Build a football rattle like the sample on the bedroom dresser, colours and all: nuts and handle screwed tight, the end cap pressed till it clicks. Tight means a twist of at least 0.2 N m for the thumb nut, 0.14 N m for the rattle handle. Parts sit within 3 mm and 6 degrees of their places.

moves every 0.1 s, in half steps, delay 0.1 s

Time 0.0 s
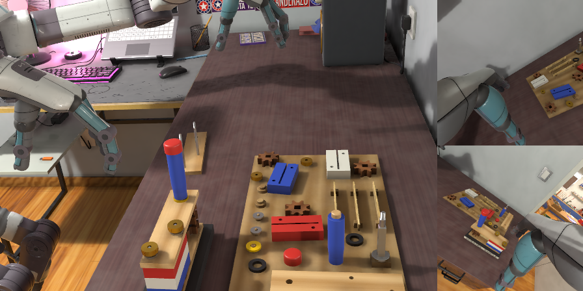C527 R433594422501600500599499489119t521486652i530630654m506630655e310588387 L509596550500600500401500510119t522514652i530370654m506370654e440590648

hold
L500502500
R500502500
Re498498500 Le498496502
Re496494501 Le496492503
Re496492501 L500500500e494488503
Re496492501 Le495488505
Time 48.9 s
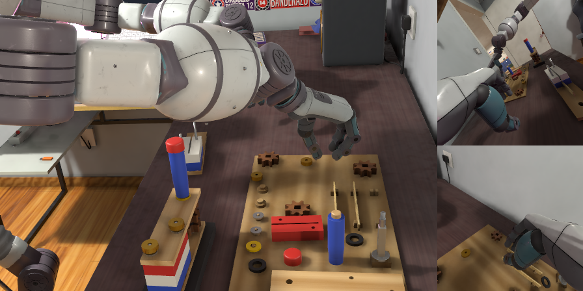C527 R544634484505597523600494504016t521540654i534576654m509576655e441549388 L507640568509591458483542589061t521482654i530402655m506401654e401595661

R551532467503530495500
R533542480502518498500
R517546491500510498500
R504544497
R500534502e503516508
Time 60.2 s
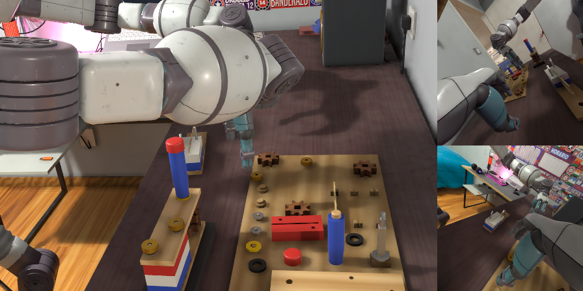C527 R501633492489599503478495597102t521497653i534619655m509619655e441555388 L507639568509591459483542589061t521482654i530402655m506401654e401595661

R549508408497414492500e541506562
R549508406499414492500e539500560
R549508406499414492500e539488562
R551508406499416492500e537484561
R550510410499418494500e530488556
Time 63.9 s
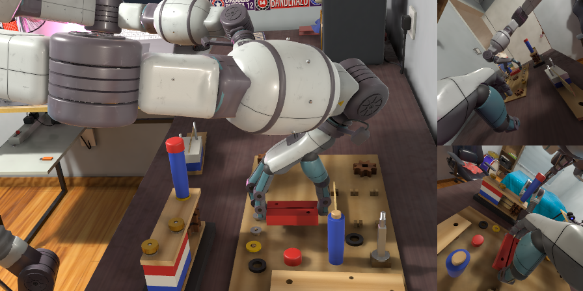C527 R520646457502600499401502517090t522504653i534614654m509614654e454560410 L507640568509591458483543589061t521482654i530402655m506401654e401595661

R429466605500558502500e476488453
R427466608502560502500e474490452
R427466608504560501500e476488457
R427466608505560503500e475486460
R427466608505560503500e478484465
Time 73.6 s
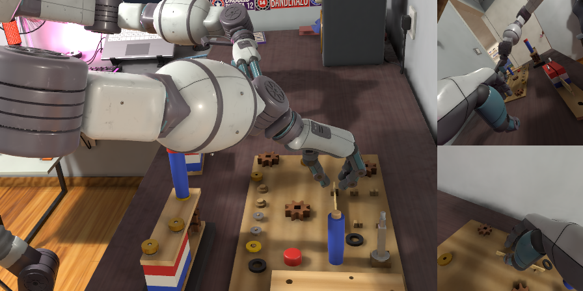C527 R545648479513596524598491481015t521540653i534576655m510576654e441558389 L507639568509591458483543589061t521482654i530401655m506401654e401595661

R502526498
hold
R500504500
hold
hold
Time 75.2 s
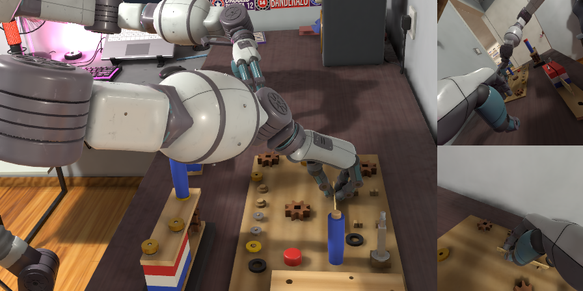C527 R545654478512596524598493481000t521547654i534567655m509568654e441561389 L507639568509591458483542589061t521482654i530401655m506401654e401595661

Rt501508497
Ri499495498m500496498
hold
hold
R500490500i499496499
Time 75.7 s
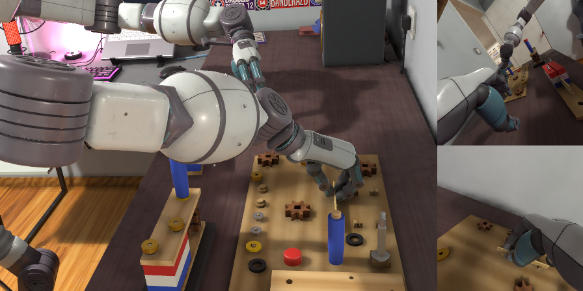C527 R545654478512596524598493481000t521548653i534567654m509568654e441561389 L507639568509591458483542589061t521482654i530401655m506401654e401595661

R498476502e502480500
R495452507500498500500
R485436517
R455438544e497470492
R423454574500496502500e502478502
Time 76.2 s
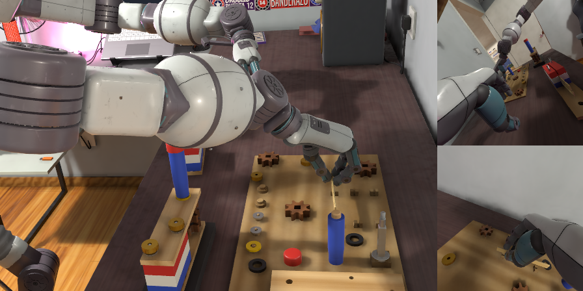C527 R543644480512596524598492482000t521548653i534567655m509568654e441556388 L507639568509591458483543589061t521482654i530402655m506401654e401595661

R406468593e508488509
R403474596498494500500e513494518
R401478596e519494525
R403476596500494502500e521492529
R403474598500494502500e527494538
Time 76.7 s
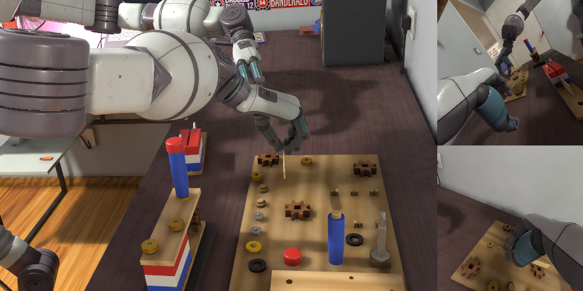C527 R520636502512596524599492485000t521548653i534567655m509568654e443553390 L507639568509591458483543589061t521482654i530401655m506401654e401595661

R403476598e532496547
R401476598498496502500e536494557
R403476598498494502500e537494563
R403474598e540492570
R403476596500494500500e540496578
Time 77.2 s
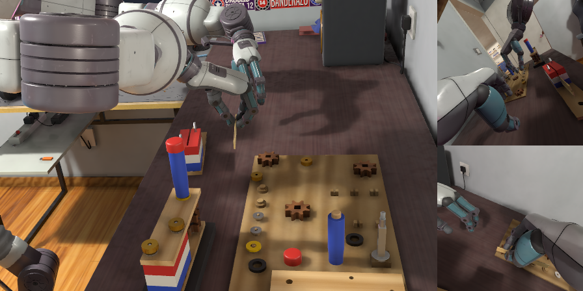C527 R495630526510596524599492490000t521548653i534567655m509568654e450552402 L507639568509591458483543589061t521482654i530401655m506401654e401595661

R403476596e541496584
R406478593498496500500e538502595
R422508578498496502500e531518588
R445540556e521532565
R470562527500498502500e510540537
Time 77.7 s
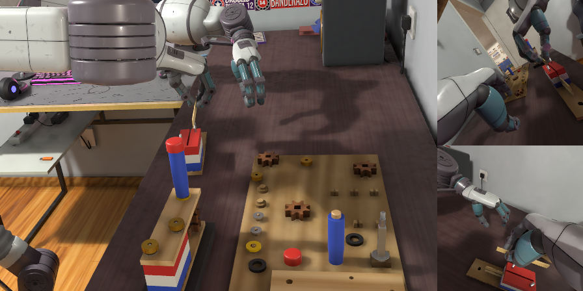C527 R473627547509597524599492493000t521548653i534567655m509568654e459552424 L507639569509590458483543589061t521482654i530402655m506401654e401595661

R489556508e503536516
R500536498
R500514498
hold
hold
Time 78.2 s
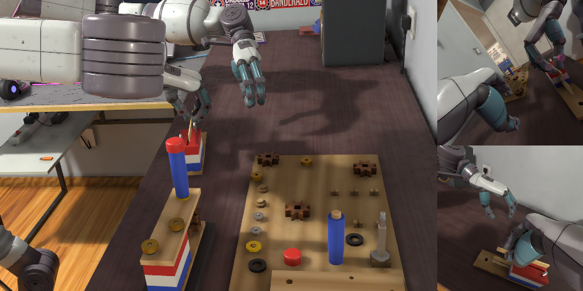C527 R471637549509597524600493493000t521548653i534567655m509568654e461559429 L507639568509591458483542589061t521482654i530401655m506401654e401595661

hold
hold
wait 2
R498506502504502501500
R496512503507504503500
R496516503505504503500
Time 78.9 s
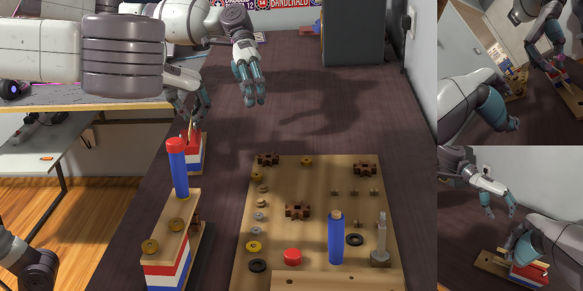C527 R470637550508596525600493493000t521548653i534567655m509568654e460560428 L507639568509591458483542589061t521482654i530401655m506401654e401595661

R498516500502502502500
R498518500
R500520498
R500518498e500506500
R499514496
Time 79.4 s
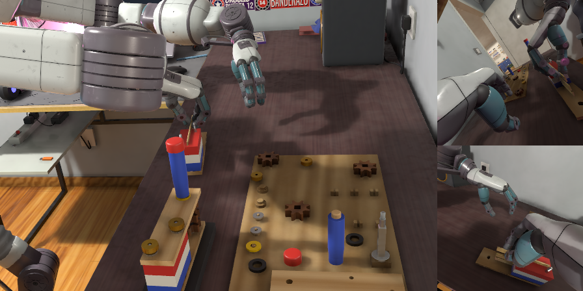C527 R470641550507596527599495491000t521548653i534567655m509568654e460564428 L507639568509591458483542589061t521482654i530401655m506401654e401595661

R499508496
hold
hold
hold
hold
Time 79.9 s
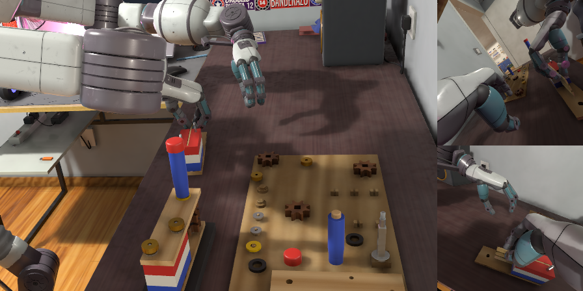C527 R470643549507596527599495491000t521548653i534567655m509568654e460565428 L507639568509591458483542589061t521482654i530402655m506401654e401595661

Rt500504499i500498499m500499500
Rt501500500i500499500m500499500
Rt500499500i500501500m500501500
hold
Rt500499500i500502500m500502500
R500498500
R500484500t500496500i500504500m500504500
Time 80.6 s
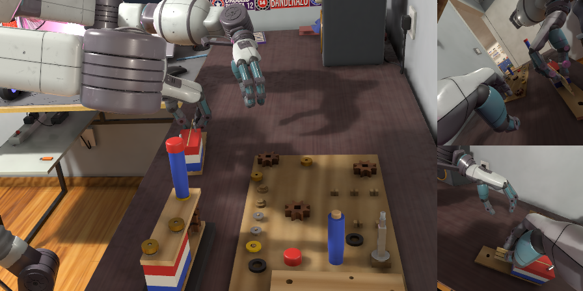C527 R470643549507596527599495491003t522546653i534569655m509570654e460565428 L507640568509591458483542589061t521482654i530401655m506401654e401595661

R500468500i500504500
R500462500i500505500m500503500e502474498
R500466500i500503500e502474500
R500478500m500501500
hold
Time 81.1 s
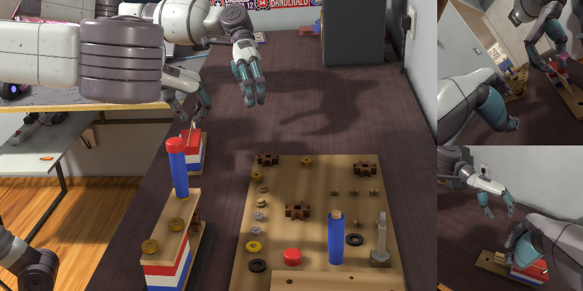C527 R470636549508596527599495491011t521542653i534574655m509573654e460561427 L507639568509591458483543589061t521482654i530401655m506401654e401595661

Rt500499500
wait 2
Rt500498501i500503501
Rt500487503i499516503m499493495
Rt499468503i497535503m498479471
Rt500457500i494545499m499481452
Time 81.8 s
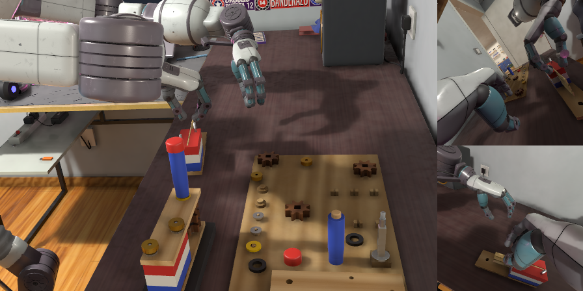C527 R470635549507596527599495491021t521535655i534583657m509570651e460560427 L507639568509591458483542589061t521482654i530401655m506401654e401595661

Rt500458496i490539495m500488451
Rt501472495
Ri493510497
Ri497503499m501501494
Rt500498500
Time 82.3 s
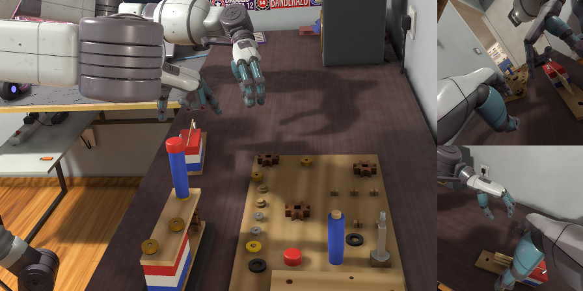C527 R470635549508596527599495491083t522488652i522630653m508553597e460560427 L507639568509591458483542589061t521482654i530401655m506401654e401595661

hold
hold
hold
R507476493500498500500t500508501i500497501
R515456481498492500500t500511502i500494502
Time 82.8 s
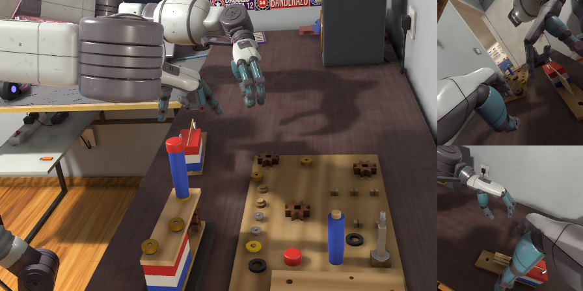C527 R470635549507596527599495491085t521486652i522629653m509554594e460560427 L507639568509591458483542589061t521482654i530401655m506401654e401595661

R538454449496482501500t500511501i500491502e476446421
R557472419494472501500t500509500i500489501e458444387
R572486396494466501500t500509500i500489500e441452370
R575494392494464501500t500510500i500490500e434460375
R577498394494464501500t500510500i500490500e432464386
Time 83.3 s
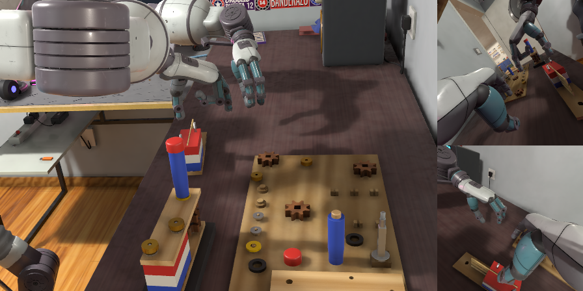C527 R481628533502597524599495512061t522503653i522614655m509554594e453549408 L507639568509590458483543589061t521482654i530401655m506401654e401595661

R578498395494464501500t500510496i499490497e438460407
R576496396494462501500t501510489i500490492e440458419
R575498394494464501500t501510485i501490487e446458434
R576494396496464499500t502508486i503491484e455456453
R572500398496466499500t502506489i503491488e466458467
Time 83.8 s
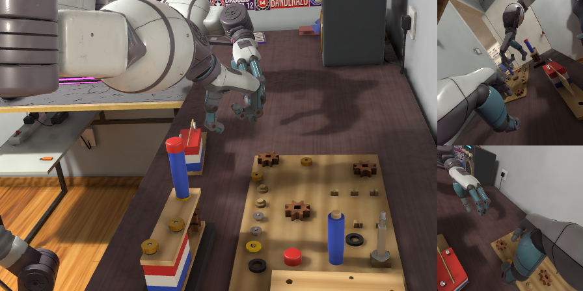C527 R500627507495598517591497542036t523520641i522597645m509554594e439539386 L507639569509590458483543589061t521482654i530401655m506401654e401595661

R567496407495468497500t501507494i502491493e474452480
R564494414495470497500t500509497i501490498e484464491
R561496419495472497500t500510499i501494500e482514479
R559502417496472499500i501495500e483564470
R560502411496470499500e483574470
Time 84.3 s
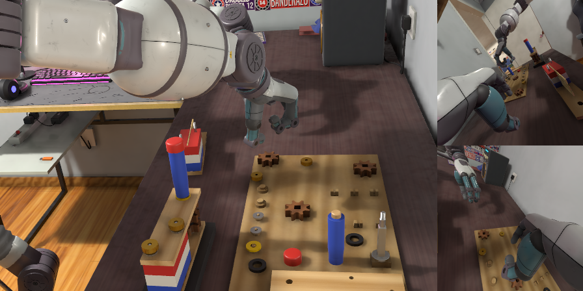C527 R516626485494599512576497565017t524531634i526584635m509554594e432532380 L507640569509590458483543589061t521482654i530402655m506401654e401595661

R565498406495466497500t500497499i500498499m500500499e491558485
R568498401493464495500t500503498i501492497m500500497
R572494400495462493500t500499500i500499500m500500499
R572502398495462495500
R574502396495464495500t500500501i499504502e527534528
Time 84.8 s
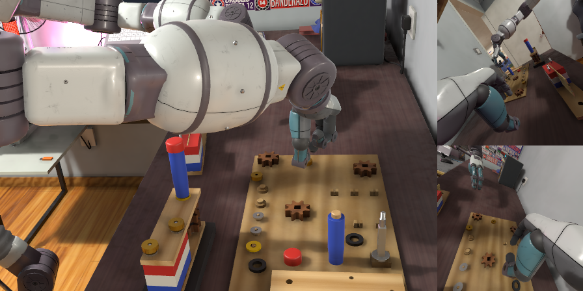C527 R533626460495600506553498585012t524534633i526579634m509554592e431548376 L507640569509591458483542589061t521482654i530402655m506401654e401595661

R574498396495464495500e537522540
R574498398493464493500e550522554
R572498400493464493500e556524569
R562518414495468495500e558526579
R547542433495476497500
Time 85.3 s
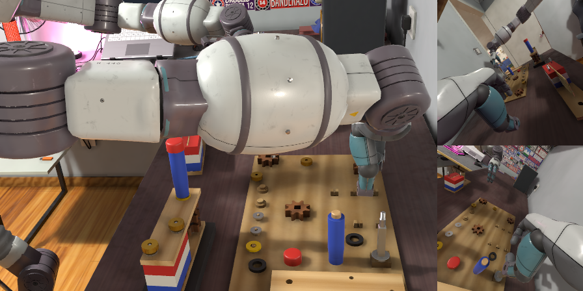C527 R551625435499600502525498597013t524535633i526582635m509554592e440556387 L507639568509591459483542589061t521482654i530402655m506401654e401595661

R526558463496486499500
R512552486
R502534498
R500514500496500499500
hold
